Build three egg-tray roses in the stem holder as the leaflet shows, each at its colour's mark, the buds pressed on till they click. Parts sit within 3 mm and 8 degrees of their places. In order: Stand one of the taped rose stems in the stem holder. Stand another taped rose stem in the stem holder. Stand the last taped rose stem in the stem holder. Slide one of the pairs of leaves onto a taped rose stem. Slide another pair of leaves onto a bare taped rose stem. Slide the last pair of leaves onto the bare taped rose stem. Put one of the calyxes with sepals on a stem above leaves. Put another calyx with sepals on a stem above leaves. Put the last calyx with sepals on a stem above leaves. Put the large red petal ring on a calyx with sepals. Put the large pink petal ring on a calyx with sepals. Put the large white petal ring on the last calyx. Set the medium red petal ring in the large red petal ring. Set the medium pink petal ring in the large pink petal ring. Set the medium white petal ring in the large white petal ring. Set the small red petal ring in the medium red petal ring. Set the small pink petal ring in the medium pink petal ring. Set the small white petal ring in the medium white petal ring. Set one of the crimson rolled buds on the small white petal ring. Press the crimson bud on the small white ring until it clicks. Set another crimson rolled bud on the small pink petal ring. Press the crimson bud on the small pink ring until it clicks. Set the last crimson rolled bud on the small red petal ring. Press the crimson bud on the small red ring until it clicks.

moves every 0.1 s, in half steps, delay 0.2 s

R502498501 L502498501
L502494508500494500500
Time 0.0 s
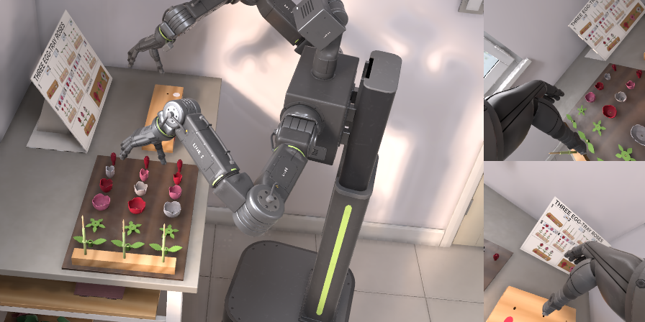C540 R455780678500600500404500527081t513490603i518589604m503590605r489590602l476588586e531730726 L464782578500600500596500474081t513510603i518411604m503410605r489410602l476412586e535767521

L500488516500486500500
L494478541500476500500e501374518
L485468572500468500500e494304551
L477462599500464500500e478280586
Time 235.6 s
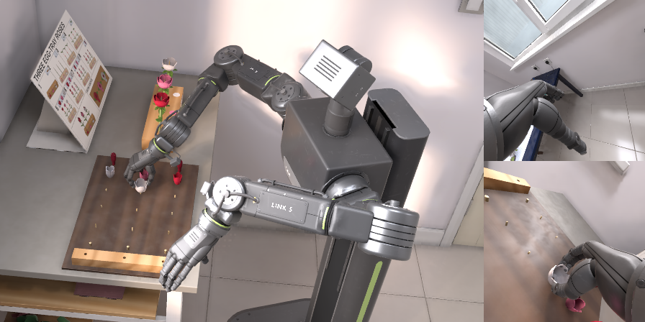C540 R458837613500600500402500481030t513517604i520560605m505559605r492534552l482533547e519773680 L496763470500600500580500560081t513510603i518411604m503410605r489410602l476412586e585710456

R507408579500522500500
R509404593500526500500
R509404601500528500500r499501499l500501499
R509404601500530500500
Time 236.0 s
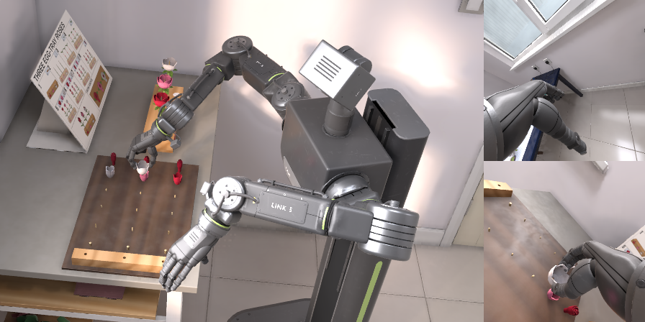C540 R459824621499600500400499491030t513517604i520560605m505559605r492534550l482533545e524767684 L496763470500600500580500560081t513510603i518411604m503410605r489410602l476412586e585710456

R509404601500530500500
R509404601500530498500
R510406605500530498500r500501499
R511412609500530500500e565470512
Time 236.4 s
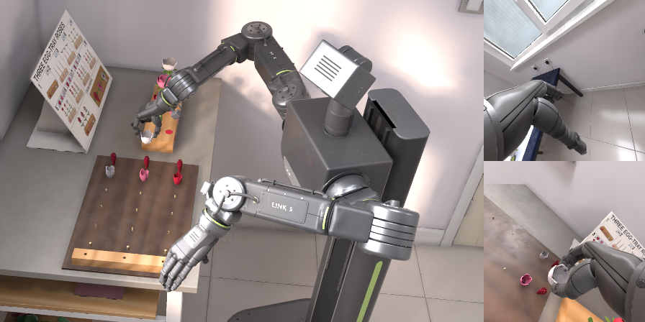C540 R460808638499600500400499508030t513517604i520560605m505559605r491534549l482534544e536757689 L496763470500600500580500560081t513510603i518411604m503410605r489410602l476412586e585710456

R510422615502532500500e560476510
R512434621502532500500e555482507
R511450627502532500500
R513466633500532500500
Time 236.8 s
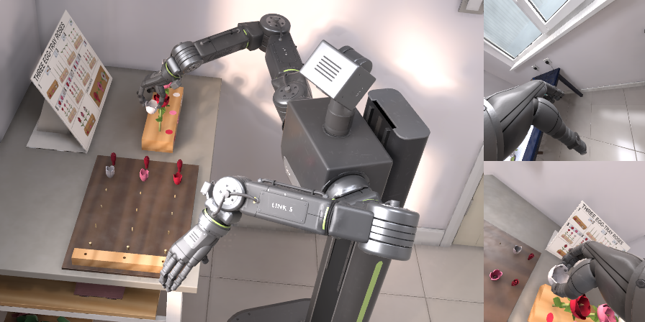C540 R462794656500600499403500526030t513517604i520560605m505559605r491535548l482534544e547750691 L496763470500600500580500560081t513510603i518411604m503410605r489410602l476412586e585710456

R514482637500530500500
R512490639502530500500
R512494637502530501500
R512498637502530501500
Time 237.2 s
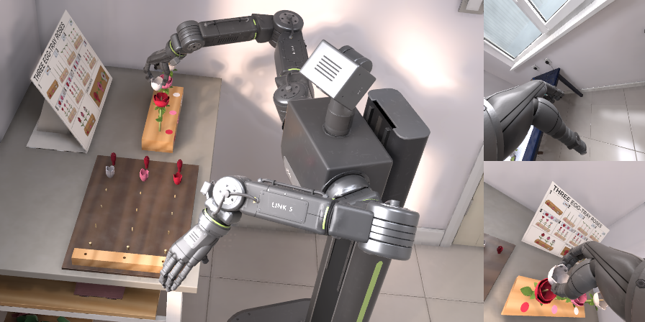C540 R464789678500600499409500542030t513517604i520560605m505559605r491535548l482534544e556747692 L496763470500600500580500560081t513510603i518411604m503410605r489410602l476412586e585710456

R512500637502530501500
R512498639502530500500e506504500
R512498639502530500500
R514500637502530500500
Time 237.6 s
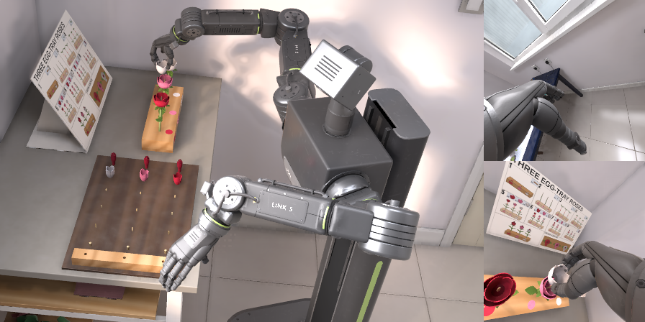C540 R465789701500600499418500557030t513517604i520560605m505559605r491535548l482534544e561745692 L496763470500600500580500560081t513510603i518411604m503410605r489410602l476412586e585710456

R513500625502528500500
R510500605502524501500
R508498572502518501500
R504498540
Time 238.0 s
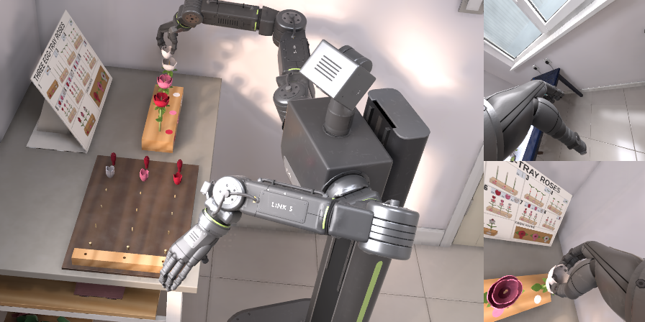C540 R468789723500600499428501569030t513517604i520560605m505559605r491535548l482534544e559746692 L496763471500600500580500560081t513510603i518411604m503410605r489410602l476412586e585710456

hold
hold
hold
hold
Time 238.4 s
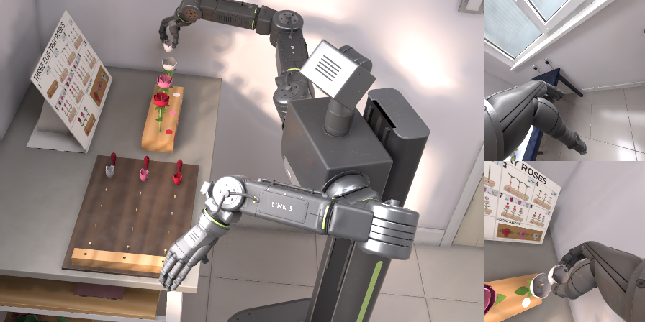C540 R468789730500600500432500574030t513517604i520560605m505559605r491535548l482534544e557747692 L496763471500600500580500560081t513510603i518411604m503410605r489410602l476412586e585710456

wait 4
R503498497
hold
R503496497
hold
hold
hold
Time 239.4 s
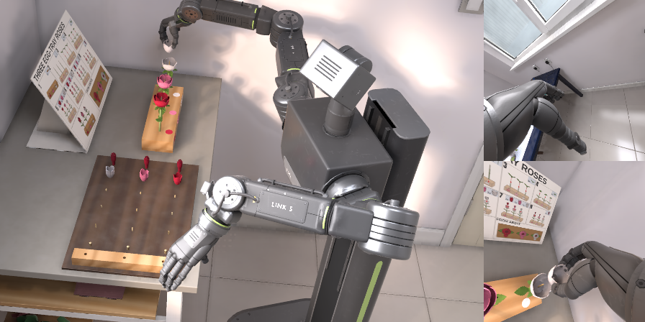C540 R468789730500600500432500574030t513517604i520560605m505559605r491535548l482534544e557747692 L496763471500600500580500560081t513510603i518411604m503410605r489410602l476412586e585710456

R505510497500506500500
R507522496500510500500
R509532494500514500500
R507534496500512500500
R507530496500510500500
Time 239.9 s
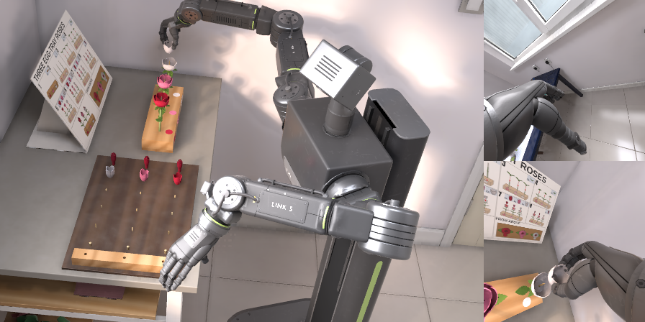C540 R468790729500600500434500575030t513517604i520560605m505559605r491535548l482534544e557747692 L496763471500600500580500560081t513510603i518411604m503410605r489410602l476412586e585710456

R503524497
R504518499500502500500
R504516499
R504514499
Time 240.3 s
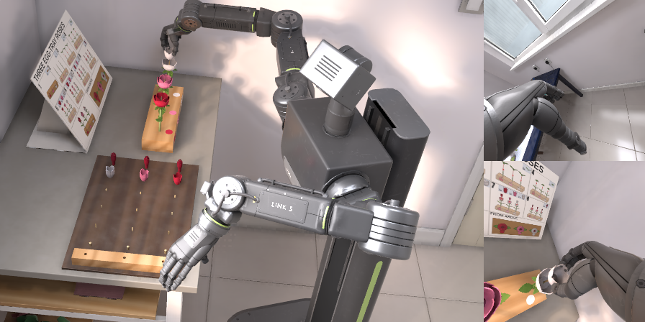C540 R469796729500600500439500579030t513517604i520560605m505559605r491535548l482534544e557747692 L496763471500600500580500560081t513510603i518411604m503410605r489410602l476412586e585710456

R501514498
R500518498
R498522500
R498524500
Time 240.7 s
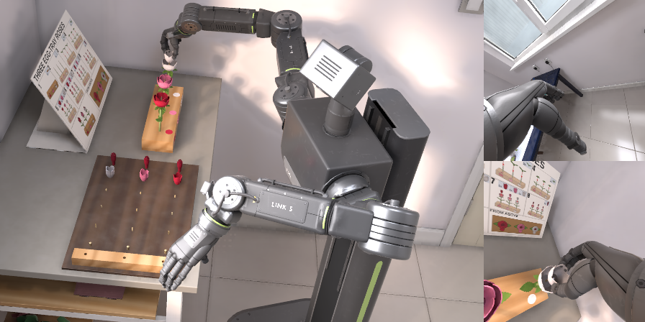C540 R469798729500600500439500579030t513517604i520560605m505559605r491535548l482534544e557747692 L496763471500600500580500560081t513510603i518411604m503410605r489410602l476412586e585710456

R498522500
R500514500
hold
R502500500
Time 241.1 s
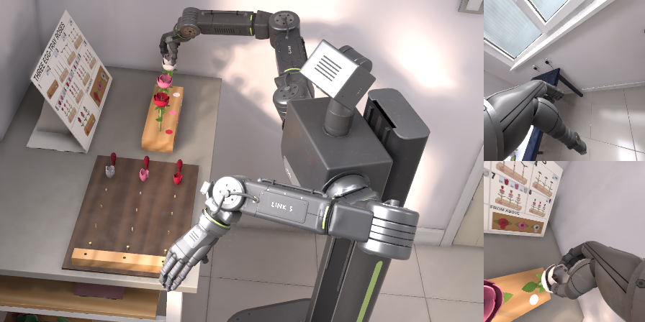C540 R468803729500600500439500579030t513517604i520560605m505559605r491535548l482534544e556748692 L496763471500600500580500560081t513510603i518411604m503410605r489410602l476412586e585710456

hold
hold
Rt500504500i500498500m500498500
Rt500501500i500499500m500499500
Rt500499500i500501500m500501500
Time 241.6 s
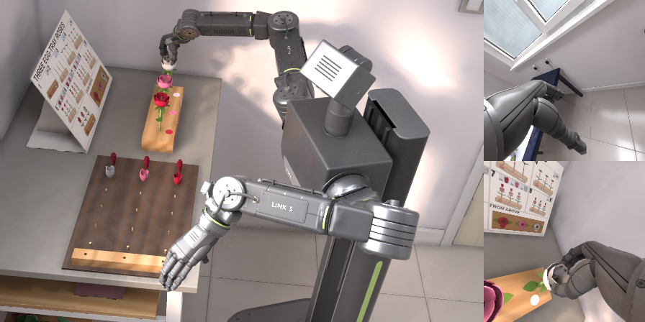C540 R468804729500600500439500579030t513517604i520560605m505559605r491535548l482534544e555748692 L496763471500600500580500560081t513510603i518411604m503410605r489410602l476412586e585710456

Rt500498500i500502500m500502500
Rt500498500i500503500m500503500
Rt500497500i500503500m500503500
Rt500495500i500506500m500507500r500499502l500499502
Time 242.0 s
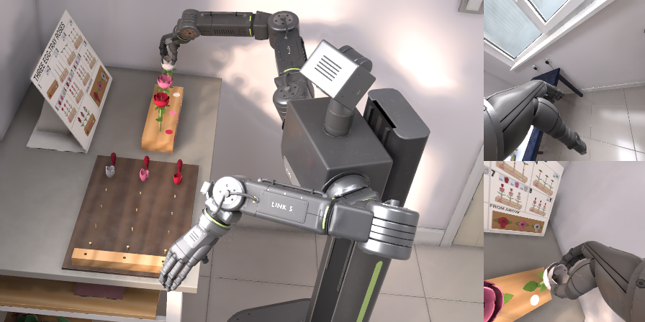C540 R468804729500600500439500579033t513515605i520561605m505561605r491535548l482534544e555748692 L496763471500600500580500560081t513510603i518411604m503410605r489410602l476412586e585710456

Rr500499504l500499503
Ri500504500r500499503
hold
Rr500500502l500500501
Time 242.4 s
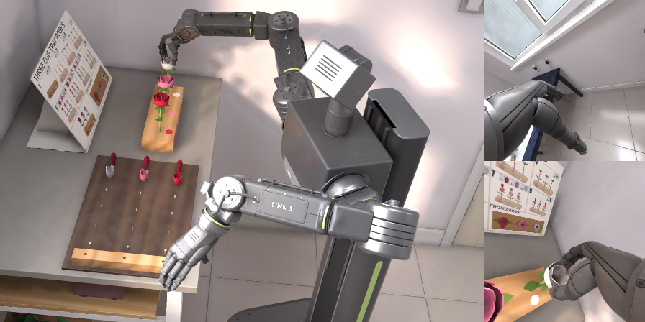C540 R468804729500600500439500579043t512511605i520567605m505567605r491534550l482534545e555748692 L496763471500600500580500560081t513510603i518411604m503410605r489410602l476412586e585710456

Rl500500501
R502486500
R502468500r500500502l501500501
R504460499l501500501
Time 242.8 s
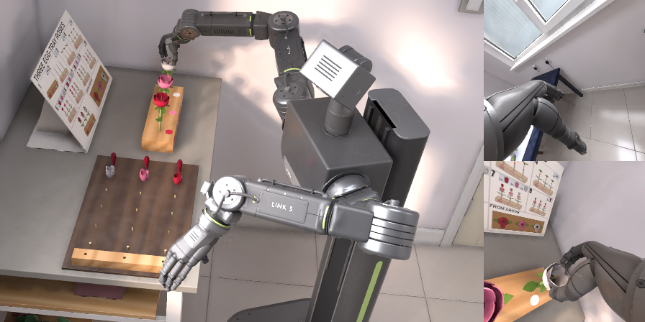C540 R468804729500600500439500579046t512510605i520568605m505568605r492534553l481533547e555748692 L496763471500600500580500560081t513510603i518411604m503410605r489410602l476412586e585710456

R503470497r500500502l500500501
Rl500500501
R501494498l500500501
hold
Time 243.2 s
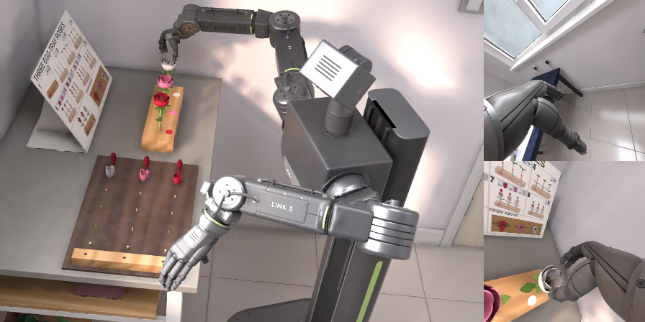C540 R468799729500600500439500579046t512510605i520568605m505568605r492534555l482533548e556747692 L496763471500600500580500560081t513510603i518411604m503410605r489410602l476412586e585710456

hold
R504498484500490500500l501500501
R508498467500480500500
R512498448500468500500
R514498434500460500500e539498500
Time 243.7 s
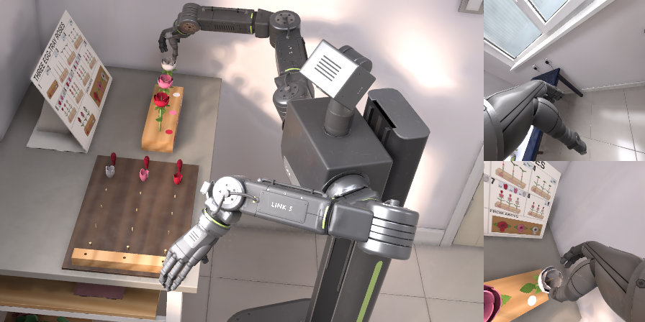C540 R468798729500600500438500578046t512510605i520568605m505568605r492534555l482533550e556747692 L496763471500600500580500560081t513510603i518411604m503410605r489410602l476412586e585710456

R515498428500454500500e541500500
R516498424500452500500e539496498
R515498422498450500500e534494497
R515498422498450500500e534498497
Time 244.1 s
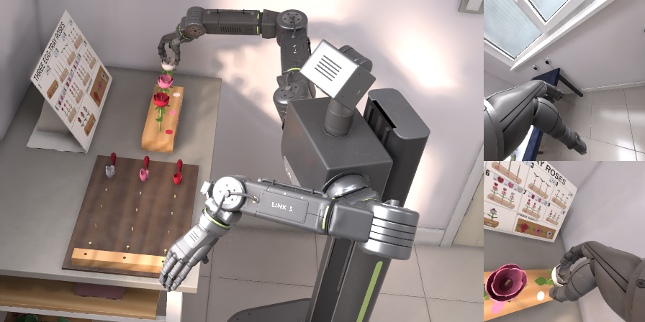C540 R470798720500600500423500564046t512510605i520568605m505568605r492534556l482533550e562746692 L496763470500600500580500560081t513510603i518411604m503410605r489410602l476412586e585710456

R515498422498450500500
R517498421498450500500
R515496422498450500500
R515498422498450500500
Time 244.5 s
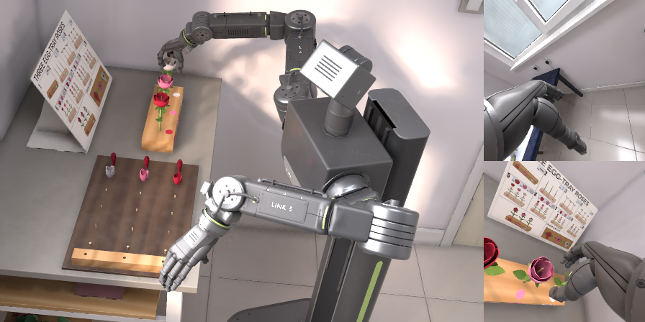C540 R472799707500600500409500541046t512510605i520568605m505568605r492534556l482533550e568746691 L496763470500600500580500560081t513510603i518411604m503410605r489410602l476412586e585710456

R515498422500450500500
R516498424500450500500
R518498423500450500500
R515498422498450499500
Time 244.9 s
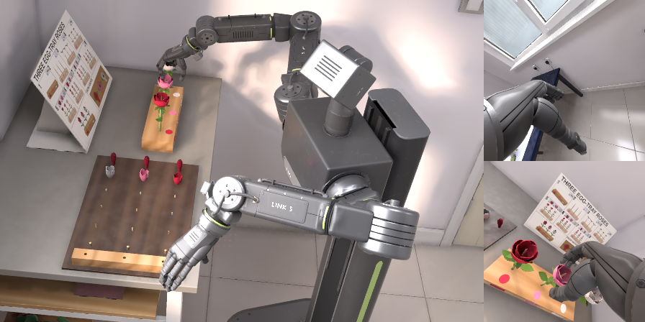C540 R474798694499600500401499514046t512510605i520568605m505568605r492534556l482533550e571746691 L496763470500600500580500560081t513510603i518411604m503410605r489410602l476412586e585710456

R515498422498450499500
R515500422498450499500
R516502424498450500500
R514504424498450500500
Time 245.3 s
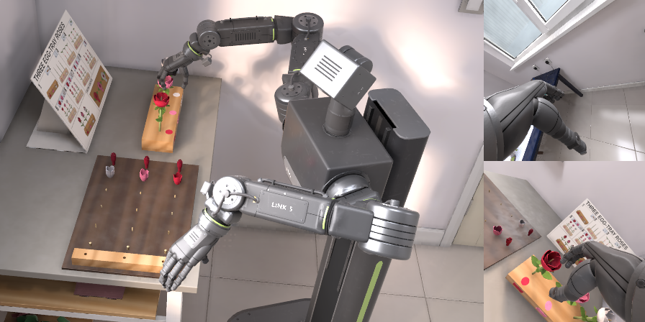C540 R476798682500600500401500485046t512510605i520568605m505568605r492534556l482533550e572747691 L496763470500600500580500560081t513510603i518411604m503410605r489410602l476412586e585710456

R514508426498450500500
R513512429500452500500
R513518431500452500500
R514524433500452500500e474522504
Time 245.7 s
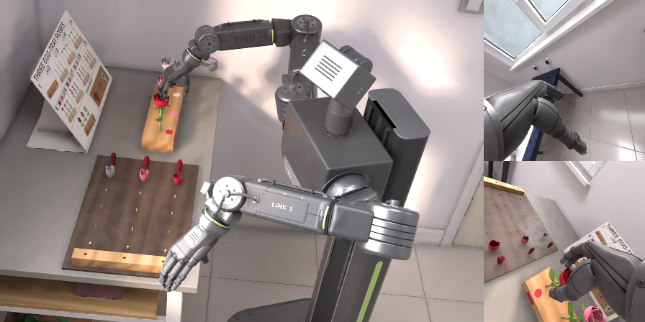C540 R478799669500600500409500458046t512510605i520568605m505568605r492534556l482533550e571749691 L496763470500600500580500560081t513510603i518411604m503410605r489410602l476412586e585710456

R514528434498450500500
R515534436498450500500
R513538439498450500500
R511542439500452500500
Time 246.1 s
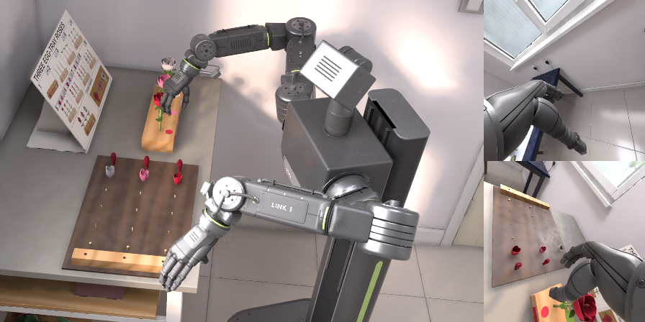C540 R479803658500600500424500435046t512510605i520568605m505568605r492534556l482533550e567752692 L496763470500600500580500560081t513510603i518411604m503410605r489410602l476412586e585710456

R512546441500452500500
R512548441500452500500
R512550443500450500500
R512550443500450498500
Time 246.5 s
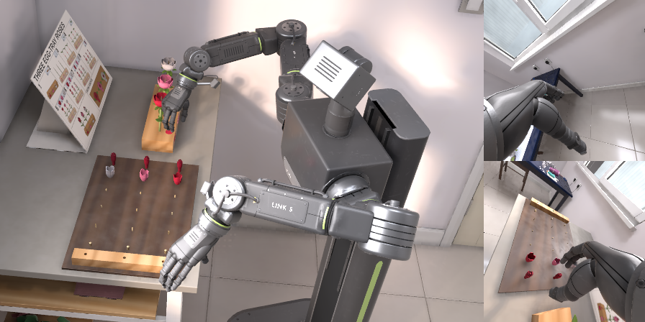C540 R481810648500600500445500416046t512510605i520568605m505568605r492534556l482533550e561755693 L496763470500600500580500560081t513510603i518411604m503410605r489410602l476412586e585710456

R512550443500450500500
R511550444500452500500
R512550443500452500500
R511548446500454500500
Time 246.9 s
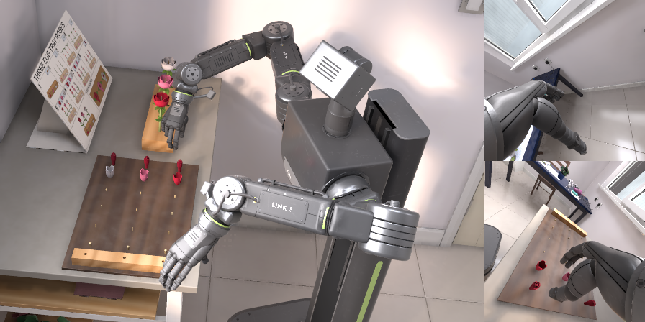C540 R482818639500600500471500404046t512510605i520568605m505568605r492534556l482533550e551757692 L496763470500600500580500560081t513510603i518411604m503410605r489410602l476412586e585710456

R511542454500460500500
R507532463500468500500
R507518478
R505508488
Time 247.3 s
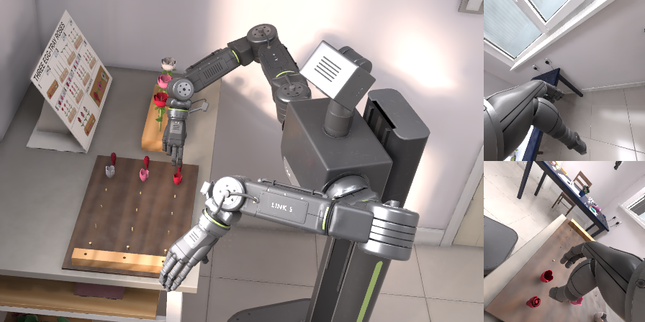C540 R484827630500600500497500400046t512510605i520568605m505568605r492534556l482533550e541759690 L496763470500600500580500560081t513510603i518411604m503410605r489410602l476412586e585710456

hold
hold
hold
hold
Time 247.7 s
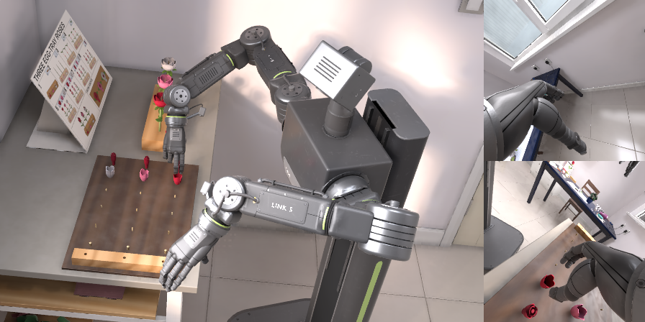C540 R484829627500600500505500400046t512510605i520568605m505568605r492534556l482533550e537760689 L496763470500600500580500560081t513510603i518411604m503410605r489410602l476412586e585710456

hold
hold
R500500502
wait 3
R502516500500502500500t500503500i500497500m500497500
R502534500500504500500t500505500i500495500m500495500
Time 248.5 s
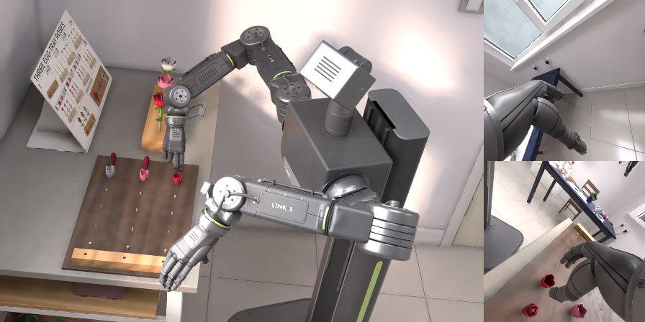C540 R484829627500600500505500400046t512510605i520568605m505568605r492534556l482533550e537760689 L496763470500600500580500560081t513510603i518411604m503410605r489410602l476412586e585710456

R502548501i500495500m500495500
R502548501500504500500t500501500i500499500m500499500
R502542500t500506499i500497499m500497499r500500499l500500499
R502534500t500502500i500499500m500499500r500499500l500499500
